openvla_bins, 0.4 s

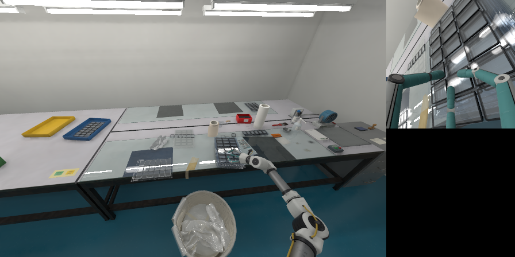R 316 226 1108, -40 0 92, 25 96 11, 28, tips 0 -20 200, 18 10 199, -17 11 199. Base. Head -45 35. Camera 943, 0 -82 -57

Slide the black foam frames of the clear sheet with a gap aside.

128 121 119 128 128 128 44 128 128 128 127 128 128 128 128 128 128 128 128 128 128
